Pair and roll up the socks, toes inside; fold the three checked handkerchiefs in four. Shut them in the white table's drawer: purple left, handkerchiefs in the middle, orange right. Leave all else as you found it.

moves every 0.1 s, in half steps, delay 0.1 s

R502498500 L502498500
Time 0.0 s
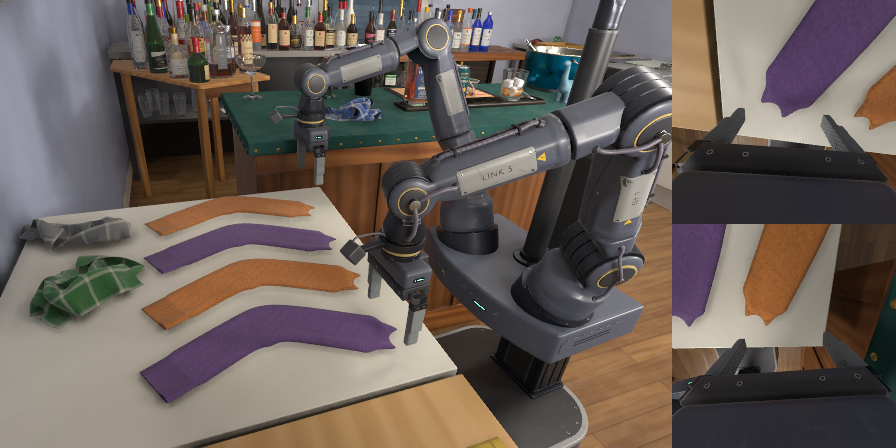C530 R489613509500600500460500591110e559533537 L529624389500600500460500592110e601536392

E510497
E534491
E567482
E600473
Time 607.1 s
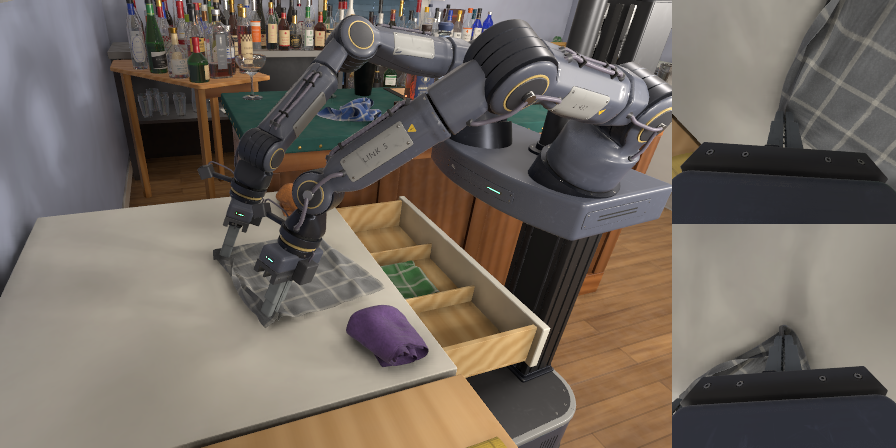C530 R448630440466593485491512599002e511532499 L477629395466593485556533576002e558524397

hold
hold
L501498503
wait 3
R501498503500500500505 L500498500500502500510
R500498504500500500513 L499498497500502500514
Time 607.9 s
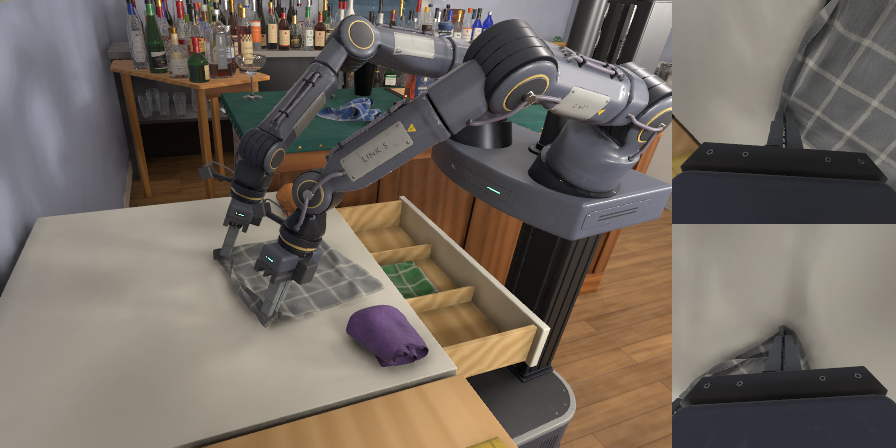C530 R448630440466593485491512599002e511532499 L477629395466593485556533576002e558525397

R498498506 L496498494
R497498507500500500519 L494498493498500499519
R497498507 L494498493
R497498507499500502505 L494498493500500500505
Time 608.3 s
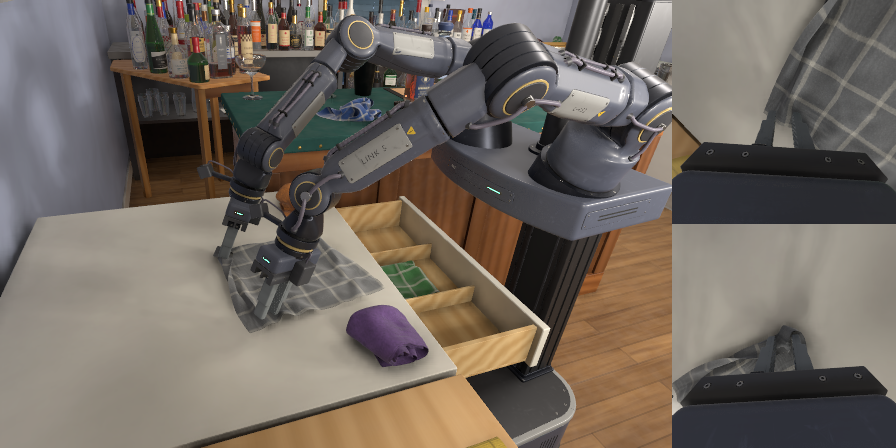C530 R448630441466593485491512599025e511532500 L475628393466593485556533576025e558526397

R497496507 L496498494
R500496506500500500500 L497498497
hold
hold
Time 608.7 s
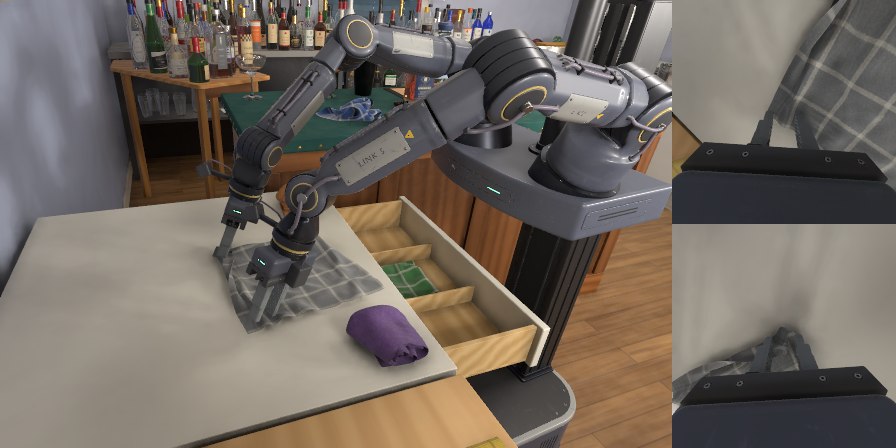C530 R447629442466593485491513599030e511532500 L474628392466593485556533576030e558527396

hold
R499488502 L496486499499500502503
R499474504500500500506 L491476495499500502506
R496460505 L490464492
R495454507500500500508 L491460490501498498500
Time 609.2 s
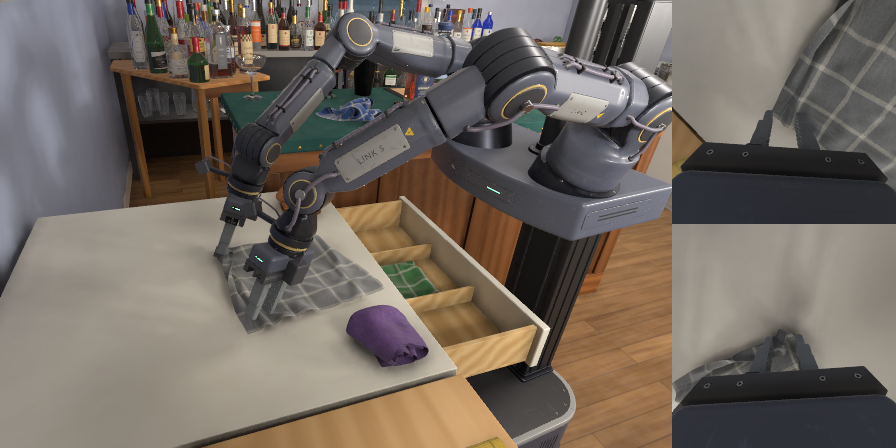C530 R446626442466593485491513599030e511529501 L473625391465593485556533576036e558526396

R494456511501496503500 L497458492505492498500
R496464511503492503500 L505462493509484499500
R497470514505492504500 L515464493511476498500e512488485
R499474515504490506500 L526468495515474495503e515486482
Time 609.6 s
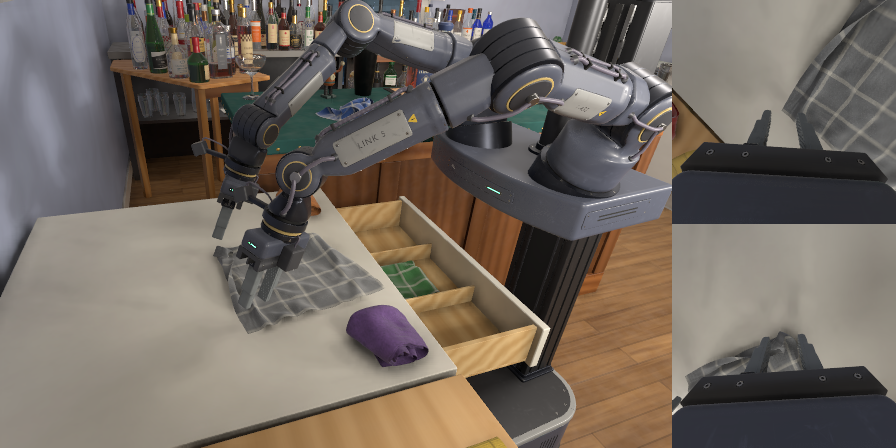C530 R445618444465592485487511599038e511523504 L472617390468594486550529582036e560522394

R499476515504490506500 L536470495517472496500
R500478517504490506500 L544472497514472497500
R502480518505490504500 L552474498514472497500
R502482518505490504500e498492516 L560476499515472495500
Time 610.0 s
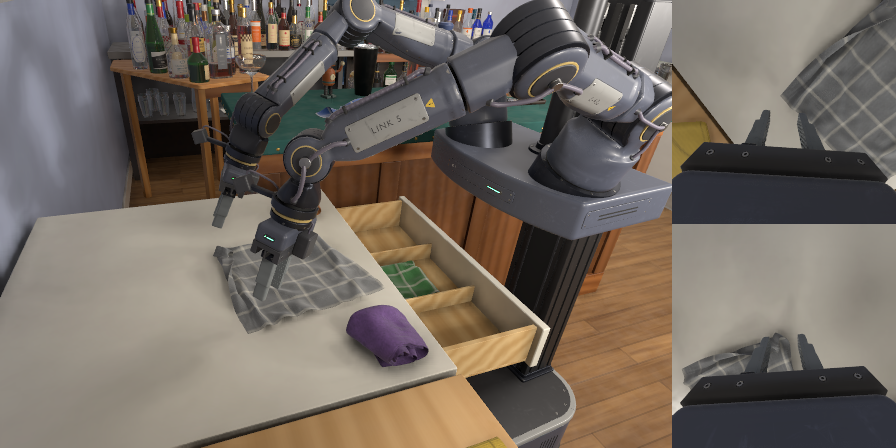C530 R444613448462591485480507598038e512518507 L480611389473596491532518593039e566515390

R502484518504490506500 L569480498515474495500
R503488520504490506500 L575482501515476495500
R503490520504490506500 L578484502514476497500
R506494519505492504500 L576490503514478497500
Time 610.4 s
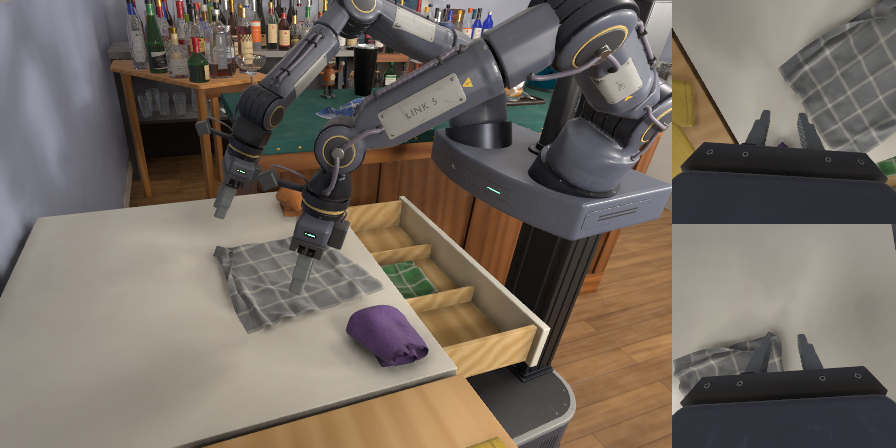C530 R444610451460590486472503596038e512515510 L495607388477597496514507599039e575505386

R505496515503494503500 L561494504510482497500
R505498508501496503500 L544496502505488498500
R502498505502498501500 L523498502
L508498501503498499500
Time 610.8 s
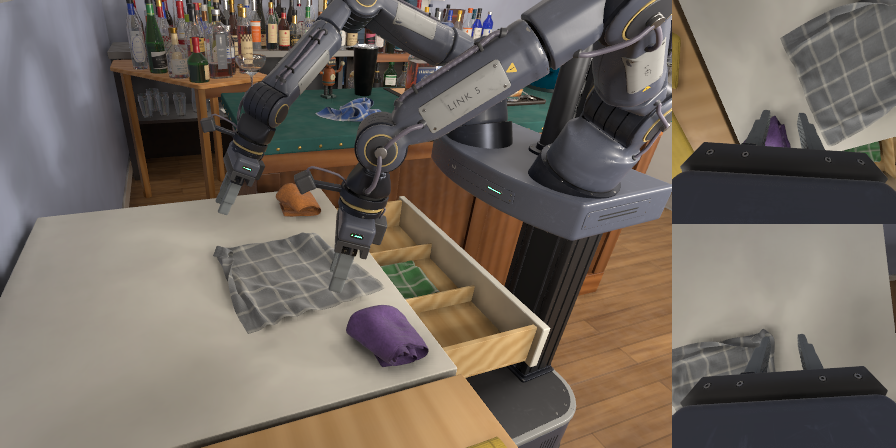C530 R445610454458590486468500595038e512513512 L506606389479598500502501600039e581500384

hold
hold
R509500488499496502500 L510502512500496500500
R514504473499492502500 L520504525499490502500
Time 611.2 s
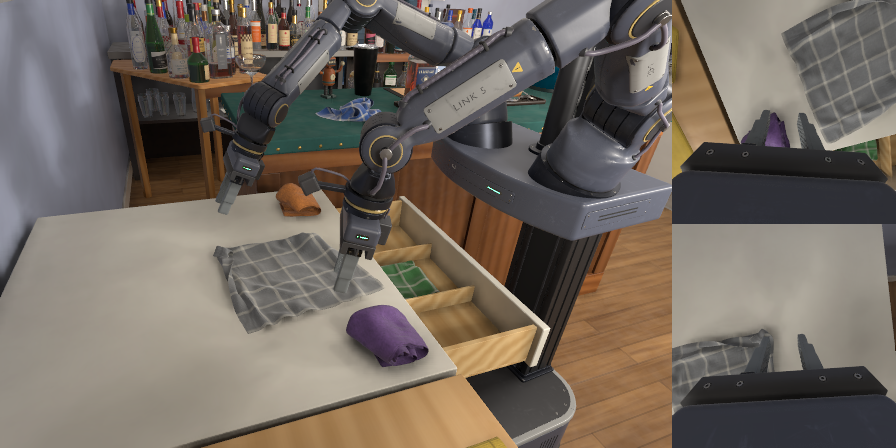C530 R445610454458590486468500595038e512513511 L507606389479598501501500600039e581500384

R523510457499490502500 L530506539499484504500
R526514450499488504500 L534508545499480504500
R530516445499486504500 L533510547499480502500
R530516445499488504500 L532512546499478502500e485478539
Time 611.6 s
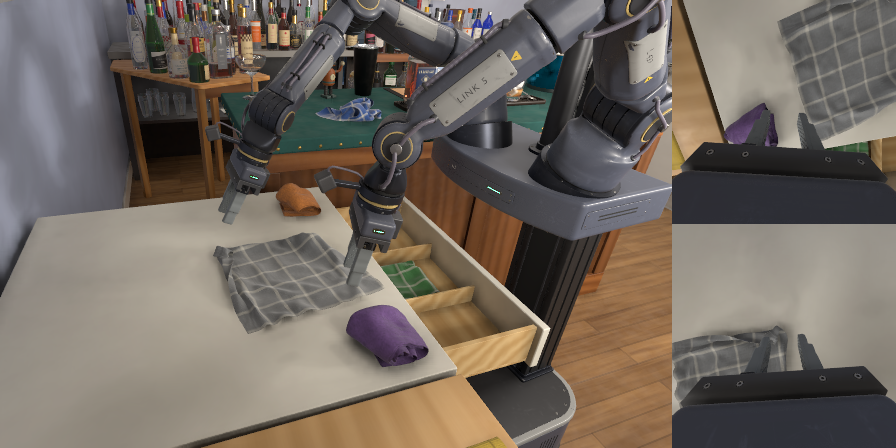C530 R449612444458589482460500592038e513515505 L513608397477597497489500599039e580493392

R530518445497492501500 L531514548500478504500
R529520447499496502500 L530514546500478504500
R531522447 L526514544499478504500
R530524449e509530460 L523516541499478504500
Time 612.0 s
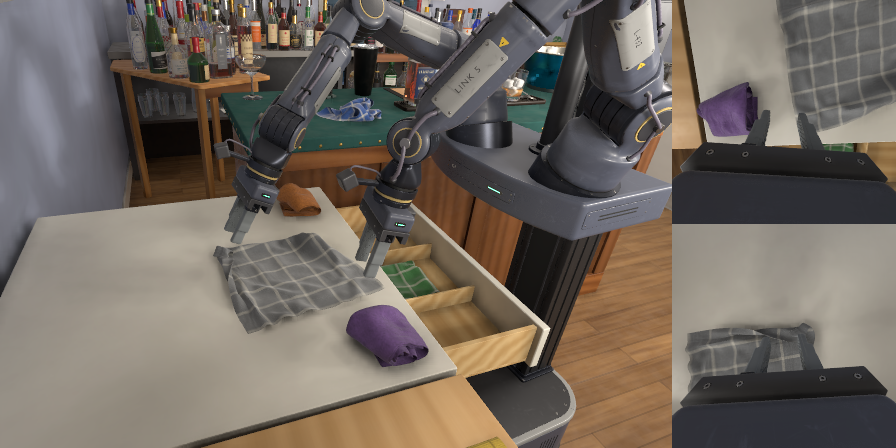C530 R455616433458588479455500589038e515518498 L518611406475597494475500597039e577489400

R531526452 L520518542499478504500
R528526455 L519518539499480504500
R525520462 L514514531499484504500
R517514477 L510508519499488502500
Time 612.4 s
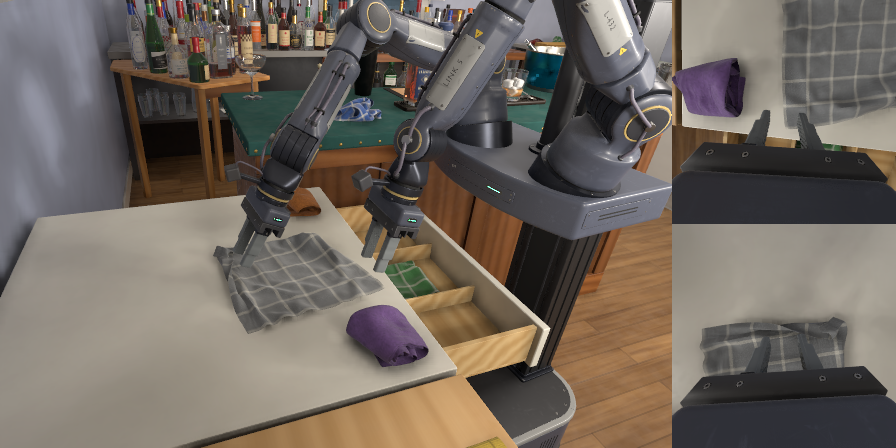C530 R461622422458588479455499589038e518523489 L522615414474596489460500592039e570486419

R509506488 L507504509
hold
hold
hold
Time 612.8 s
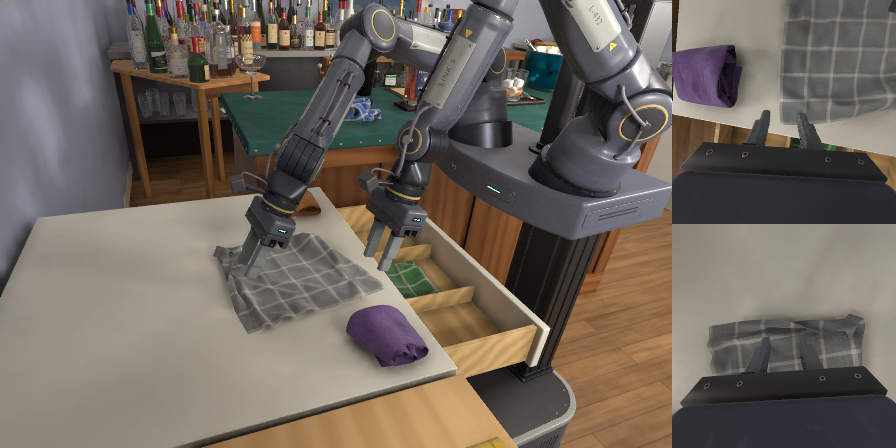C530 R463624419458588479455499589038e519525486 L524616417474596487455500589039e568487426

hold
hold
R501498503
hold
R501498503
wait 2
R494498500
R486498497497500501500
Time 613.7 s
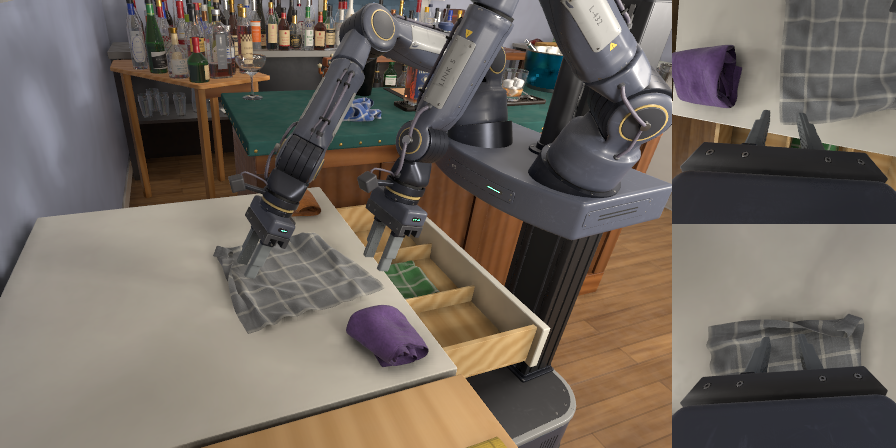C530 R463624419458588479455499589038e518526487 L524616417474596487455500589039e568487426

R477498493497500503500
R472500489498500506500
R473504487498500506500
R476508489498500506500
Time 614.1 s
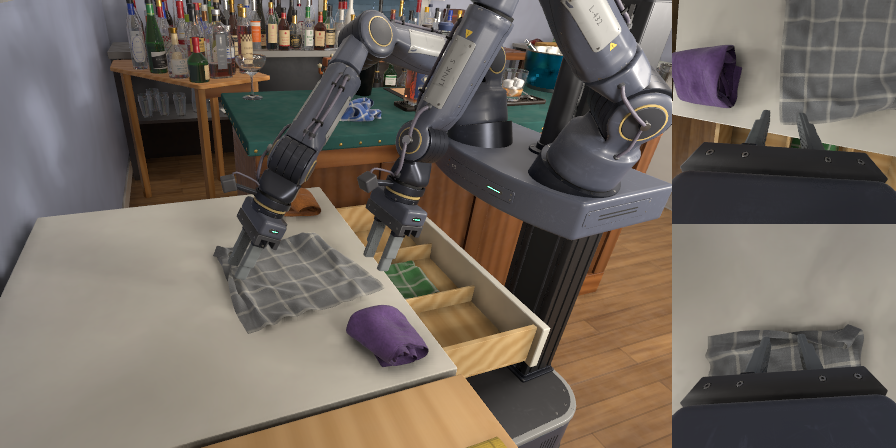C530 R457625417455587478455500589038e518531486 L524616417474596487455500589039e568487426

R485510494
R494512498
L501498503
hold
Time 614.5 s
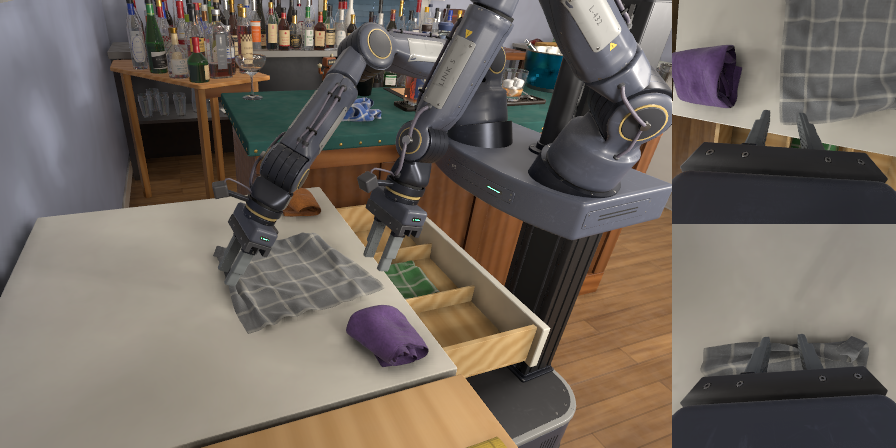C530 R454627416454586477455500589038e518535485 L524616417474596487455500589039e568487426

hold
hold
R500504500
R500512500
R499516502
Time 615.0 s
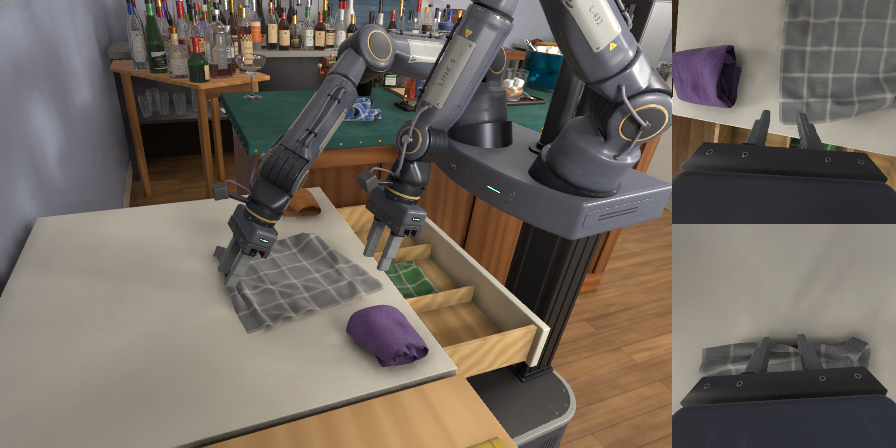C530 R454628416454586477455500589038e518536484 L524616417474596487455500589039e568487426

R499512502
hold
R502502501
hold
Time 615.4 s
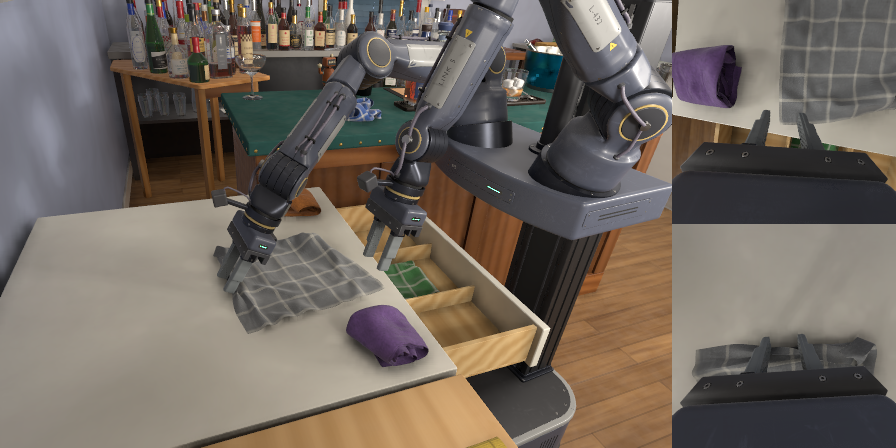C530 R453630416454586477455500589038e518538484 L524616417474596487455500589039e568487426

hold
hold
R496498499
R491498495
R489500494
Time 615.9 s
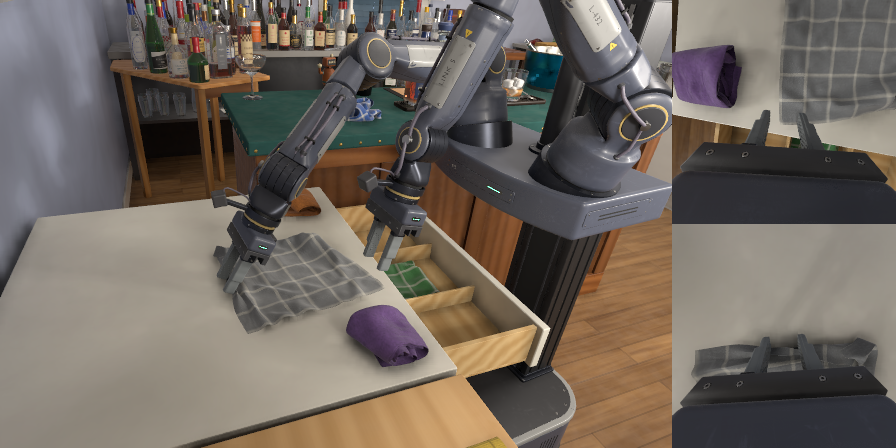C530 R453631416454586477455500589038e518539484 L524616417474596487455500589039e568487426

R489500496
R489498496
R489498496
R491500495
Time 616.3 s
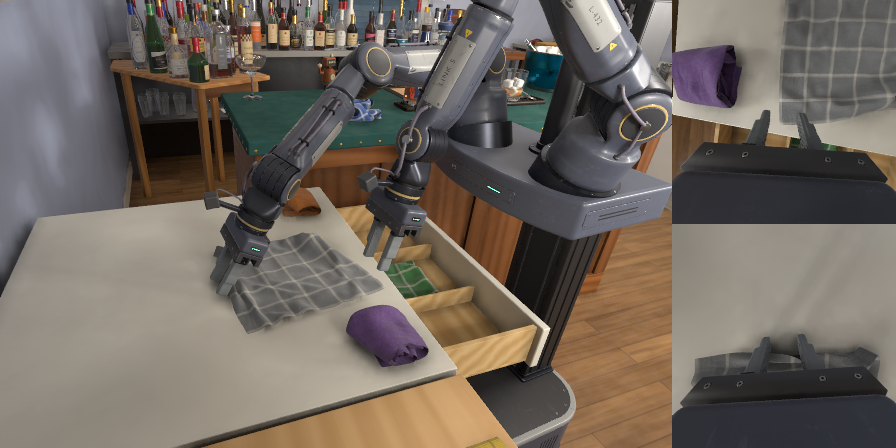C530 R450631414454586477455500589038e519544483 L524616417474596487455500589039e568487426

R491498496
R494498498
hold
hold
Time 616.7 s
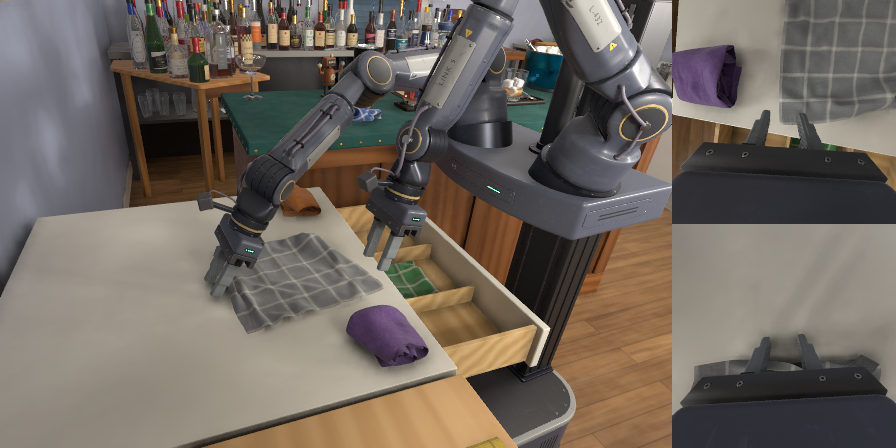C530 R448631413454586477455500589038e520547482 L524616417474596487455500589039e568487426

hold
hold
R504494501 L496500511499498502500
R504488501 L490500522499496502500
R503484503 L483502534499494502500
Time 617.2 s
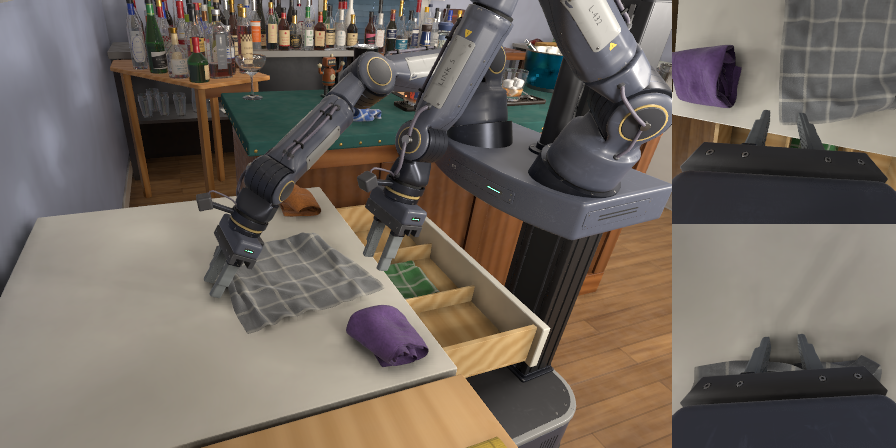C530 R448631413454586477455500589038e519546482 L523616418473595487455500589039e567487429

R503482503 L478504541500492500500
R503484503 L477508545498492499500
R504486501 L477508545499492502500
R506488502 L477510545499492502500
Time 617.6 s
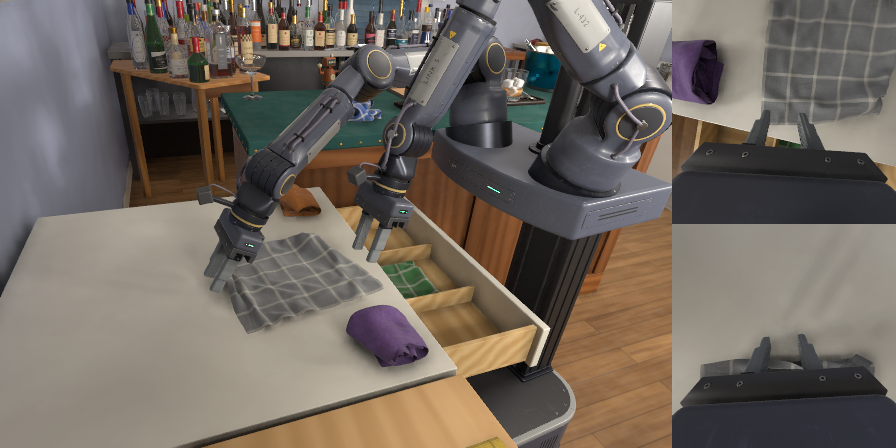C530 R448628413454586477455500589038e519543483 L518617426474595485450500587039e565489434

R505490504 L476510540499494502500
R505494504 L474514541499494502500
R509496505 L474518539500494500500
R511496504 L476520540500494500500
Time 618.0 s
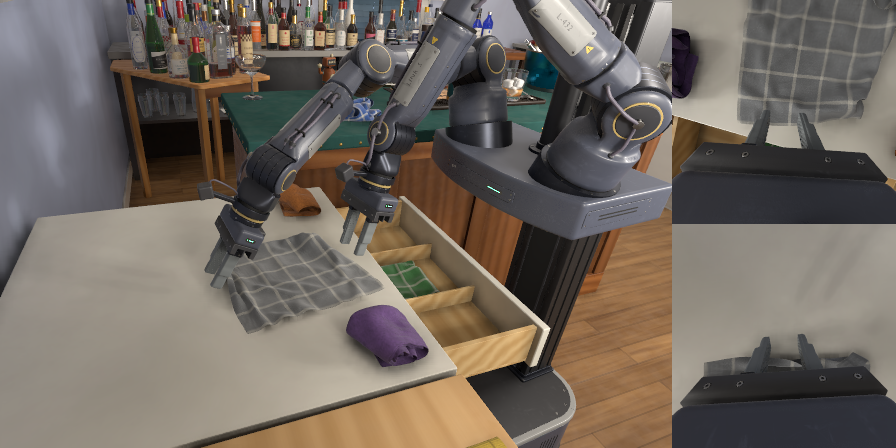C530 R449626414454586477455500589038e518540483 L512621436474595483445500584039e561495443

R511496504 L478520536500494500500e482530513
R511498504 L480516529500496500500
R507498503 L487510518
hold
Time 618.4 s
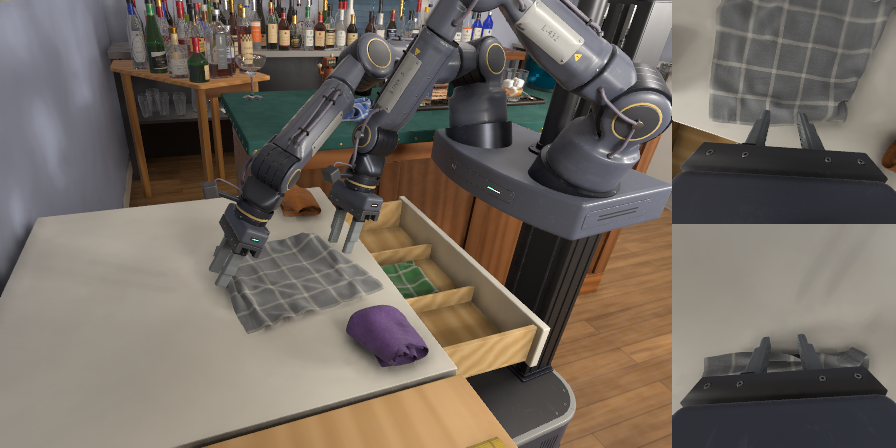C530 R451626414454586477455500589038e518538484 L507625443475595482442501581039e558500446

L500500504
L502500501
hold
hold
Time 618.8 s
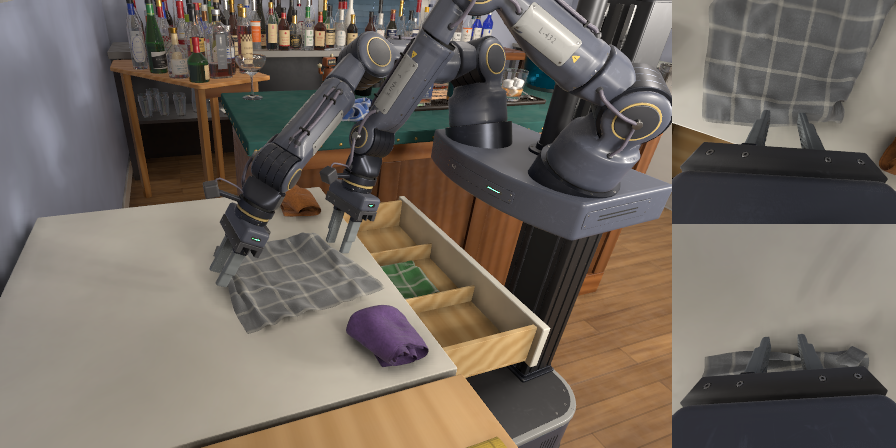C530 R451626414454586477455500589038e518538484 L507625444475595482442500582039e558500447

hold
R507492503 L504498501499498502500
R511484506 L506498502499498504500
R516478508 L511498504498500506500
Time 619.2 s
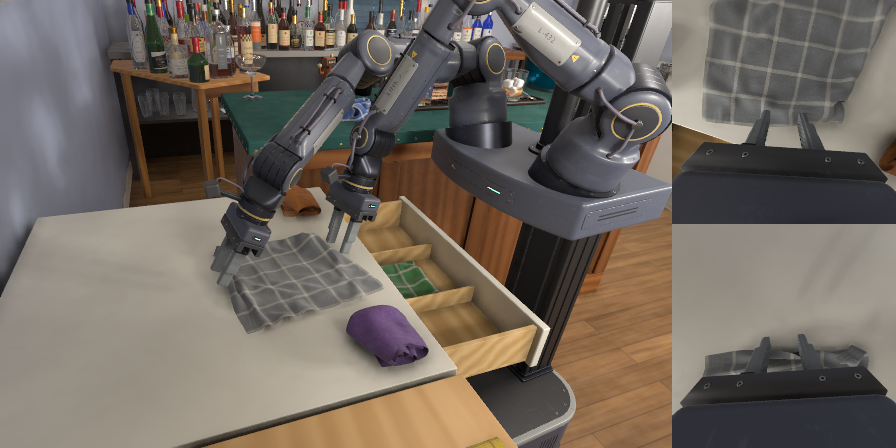C530 R452625415454586477455500589038e518535484 L507625444474595481441500581039e558500449

R522480510 L515498506496500505500
R527488513 L517500506496500505500
R529496513e500474511 L519500507495500507500
R529502513 L519500507495500507500
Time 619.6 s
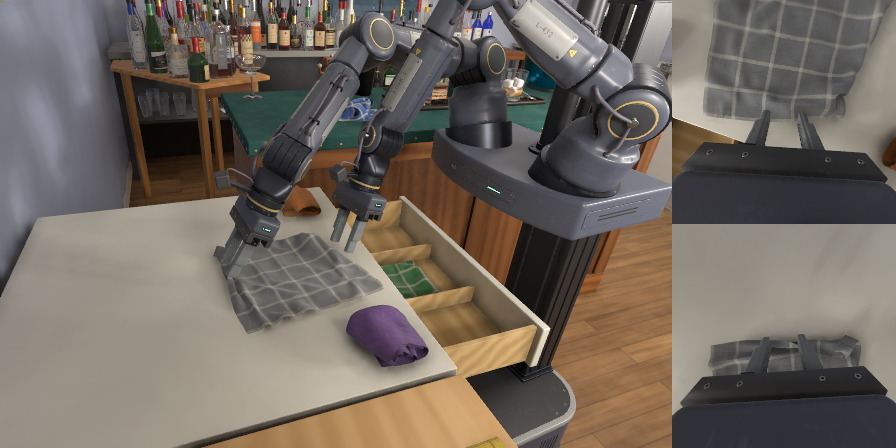C530 R457622417454586477455500589038e518528486 L510625445470593479441500581039e560499458

R527508513 L518498509496500505500
R519518507 L513498505497500503500
R511524504 L508498501497500503500
R504522501
